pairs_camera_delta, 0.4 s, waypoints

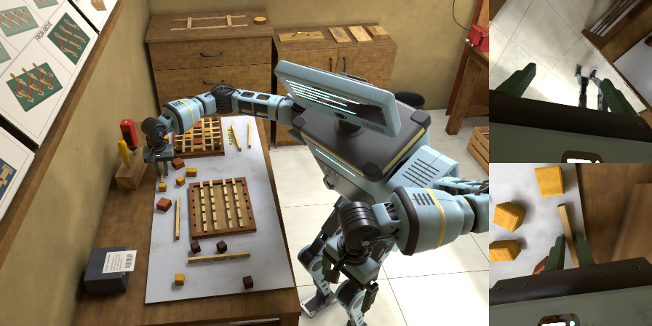R -323 39 1595, 3 78 63, -99 9 -8, 20. L 229 283 919, 3 78 63, -58 -50 64, 110. Base. Camera 1057, -3 -78 -63

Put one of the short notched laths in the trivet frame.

R: position x=+0 y=+0 z=+0 grip=-20 | L: position x=+0 y=+0 z=+0 | base forward=+0 left=+0 turn_left=+0.0
